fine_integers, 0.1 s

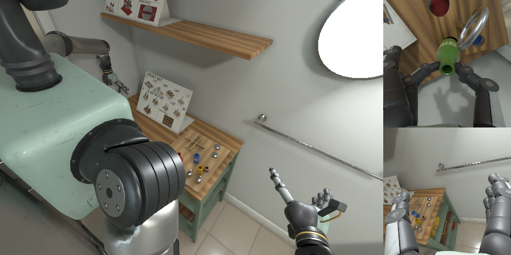R 408 -461 394, 91 35 -21, 30 -92 -25, 126, tips 0 -75 145, 23 74 147, 0 74 147, -23 74 147. L 488 681 175, 3 -2 -100, -84 55 -4, 19, tips 0 19 145, 23 -79 145, 0 -17 146, -23 -85 142. Base. Camera 4 -382 851, 58 45 -68, 64 -76 4
40822,-46110,39366,-21779,-1175,-16783,12610,0,-7531,14509,2303,7366,14673,0,7366,14673,-2303,7366,14673,48765,68093,17545,-14887,27500,-547,1885,0,1944,14473,2303,-7864,14504,0,-1711,14630,-2303,-8530,14237,0,0,0

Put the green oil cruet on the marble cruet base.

40844,-46152,39316,-21768,-1148,-16769,12610,0,-7528,14510,2303,7360,14675,0,7360,14675,-2303,7360,14675,48508,68292,17404,-14861,27487,-487,396,0,759,14067,2303,-7845,14514,0,154,13900,-2303,-8848,14021,9,11,-5
